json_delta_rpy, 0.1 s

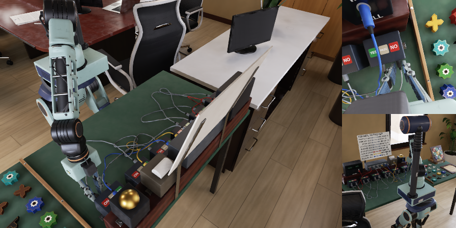R 558 -326 53, 18 -1 -98, -2 -100 1, 22. Base. Camera 1016 -535 833, -43 60 -67, 79 61 3

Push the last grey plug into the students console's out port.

{"arm": {"position": {"x": -4.2, "y": -0.4, "z": 14.4}, "grip": 0.43}}
